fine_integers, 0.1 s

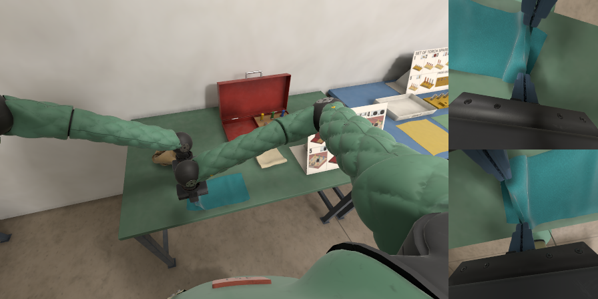R 510 9 69, 3 0 -100, 0 -100 0, 2. L 612 20 54, -26 0 -96, 0 100 0, 2. Base. Head -14 49. Camera 142 -20 795, 63 -16 -76, -25 -97 0
51029,930,6911,31392,18,526,185,61216,1951,5407,21,-28734,2,204,0,0,0,-2490,8491

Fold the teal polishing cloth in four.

51024,2004,5692,31357,41,238,109,61234,3116,3966,28,-28553,-55,136,-4,12,1,-2490,8489
